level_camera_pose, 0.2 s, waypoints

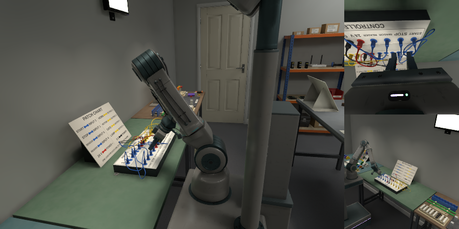R -132 508 981, -58 81 8, -15 -1 -99, 27. Base. Camera 639, -1 32 95, 100 5 0
R467627495442581508485499401027 B500500500

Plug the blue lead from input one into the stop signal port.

R479610494442581508486500401027
